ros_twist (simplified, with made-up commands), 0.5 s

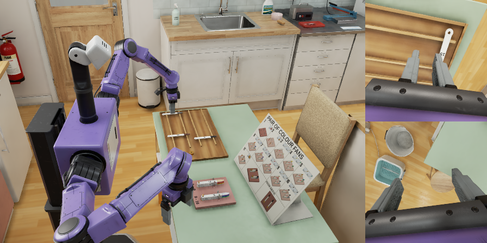R 383 -316 1052, 0 0 -100, 68 74 0, 94. L 362 598 871, 0 -1 -100, -14 99 -1, 28. Base. Camera 372 -1056 1910, 3 83 -56, 100 -3 1

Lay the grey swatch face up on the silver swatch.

right_twist: {linear: {x: 0.000, y: 0.000, z: 0.000}, angular: {x: 0.00, y: 0.00, z: 0.00}}
right_gripper: {position: 0.094}
left_twist: {linear: {x: -0.012, y: 0.049, z: -0.041}, angular: {x: 0.00, y: 0.00, z: 0.00}}
left_gripper: {position: 0.028}
cmd_vel: {linear: {x: 0.000, y: 0.000}, angular: {z: 0.000}}
